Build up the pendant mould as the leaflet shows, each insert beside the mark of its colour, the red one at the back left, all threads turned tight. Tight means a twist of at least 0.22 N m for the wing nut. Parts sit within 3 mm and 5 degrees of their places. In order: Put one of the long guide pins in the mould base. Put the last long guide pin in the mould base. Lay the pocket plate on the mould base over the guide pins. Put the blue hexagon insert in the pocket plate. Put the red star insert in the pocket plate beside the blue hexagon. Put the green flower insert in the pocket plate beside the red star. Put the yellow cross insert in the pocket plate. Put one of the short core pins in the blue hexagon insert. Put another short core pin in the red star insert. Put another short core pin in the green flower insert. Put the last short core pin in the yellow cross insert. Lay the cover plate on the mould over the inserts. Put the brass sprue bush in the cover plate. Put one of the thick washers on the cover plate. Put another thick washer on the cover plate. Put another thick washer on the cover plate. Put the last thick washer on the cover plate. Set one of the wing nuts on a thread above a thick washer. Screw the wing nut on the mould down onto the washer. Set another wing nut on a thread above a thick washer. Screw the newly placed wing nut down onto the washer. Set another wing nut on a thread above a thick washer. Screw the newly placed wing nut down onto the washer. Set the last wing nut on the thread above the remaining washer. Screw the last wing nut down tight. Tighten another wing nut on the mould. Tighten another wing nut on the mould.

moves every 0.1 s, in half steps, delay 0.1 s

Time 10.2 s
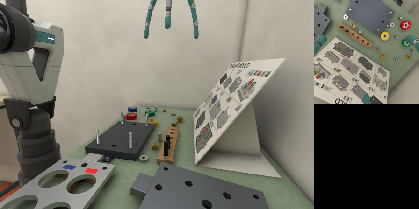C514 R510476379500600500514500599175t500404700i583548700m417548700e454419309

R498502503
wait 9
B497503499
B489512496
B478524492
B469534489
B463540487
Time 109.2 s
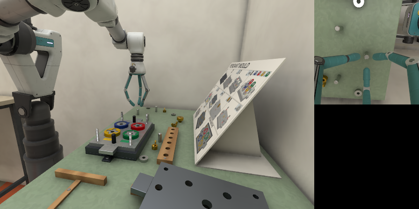C514 R478550438500600500421500562027t500478699i516510698m484510698e452457352

R497538501t500500501e505520503
R497522501e503514499
R499508502
hold
R498502503
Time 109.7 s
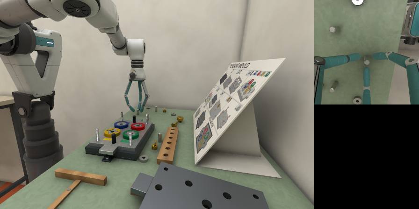C514 R478554438501600500421500562030t500478700i519511700m482511700e453459352

hold
Rt500505500i495497500m504497500
Rt500506500i491495500m505497500
Rt500506500i495497500m505497500
Rt500506500i495497500m505497500
Rt500503499i496498499m504498499
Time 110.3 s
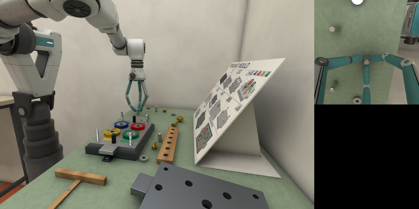C514 R478554438501600500421500562014t500486700i511507700m488507700e453459352

Rt500507497i490494496m509495496
R499492502t500501500i499500500m501499500
R499468502t500502500i497498499m503499499
R498436496t500507498i491495497m509495497
R494404482t500512495i484491493m516491493
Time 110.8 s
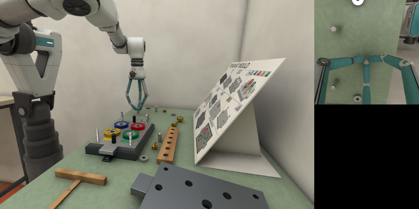C514 R478550437501600500421500562008t500489699i508505699m491506699e452457352

R491392457t500512495i484491493m516490493e469440455
R486406419t500511496e457446425
R480434387i484491493e447464399
R476464366499500502500m516490493e439490381
R474488358e431502376
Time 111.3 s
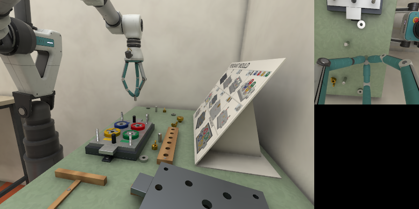C514 R475532420501600500421501562006t500490698i508505699m491505699e442447335

R477498354e422510375
R476500356e417512383
R474500358e412520390
R477506373e417524405
R484520403e439526432
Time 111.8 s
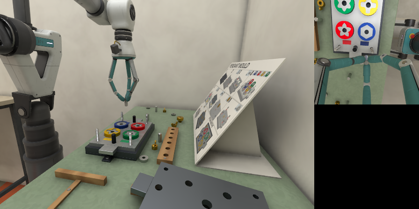C514 R471532389500600500421500562006t500490698i508505699m491505699e425450310

R490528440e459520456
R493524473e484516481
hold
hold
hold
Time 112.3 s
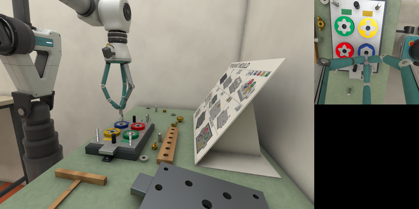C514 R469535381500600500421500562006t500490698i508505699m491505699e420453304

hold
R499518502
R499534502503500499500
R499548502
R499546502
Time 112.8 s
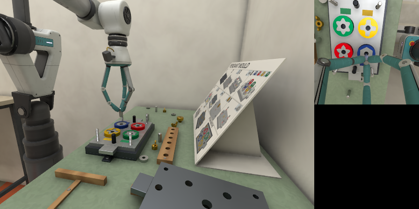C514 R470540381500600501421500562006t500490698i508505699m491505699e421456304

R498538503
R498532503
R499530502
R499530502
R499524502
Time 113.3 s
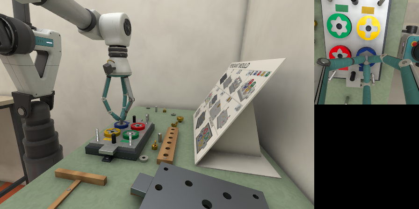C514 R470547381500600501421499562006t500490698i508505699m491505699e422460303

hold
hold
hold
Rt500508498i487494495m512492495
Rt500503499i496498498m504497498
Rt500499500i501500500m500501500
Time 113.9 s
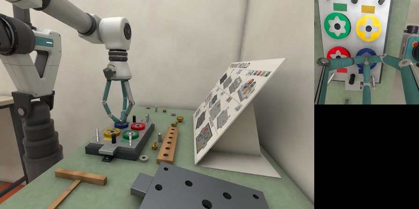C514 R470549381500600501421500562007t500490699i508505699m491505699e422461303

Ri501501500m499501500
Rt500498500i501501500m499501500
Rt500498500i502501500m498501500
Rt500494500i506503500m495502500
Rt500493500i508504500m493503500
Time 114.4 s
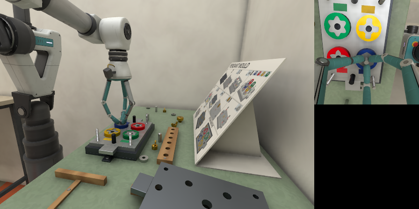C514 R470549381500600501421500562013t500486699i511506699m488507699e422461303

Rt500494500
Rm497502500
R498496503
R498474503t500499500i501501500e495480501
R501448510t500499500
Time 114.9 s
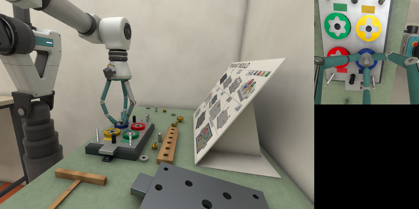C514 R470548381500600501421500562029t500479699i518510699m482511699e422460303

R516434543500504500500t500499500
R533438581500506500500t500500501
R548460616499508502500e581466590
R557482636498508499500e590478609
R561496645498510499500e592490622
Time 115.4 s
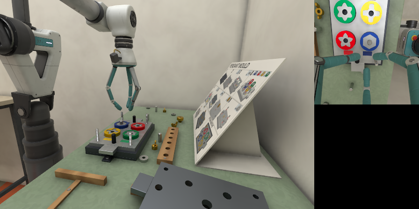C514 R476537394500600501423499564030t500479700i519511699m482511699e433452318

R563500646500510500500e584498627
R563500646500510500500e575502630
R563500646501510498500e566506637
R560502647501510498500e556510638
R561504645501510498500e546514639
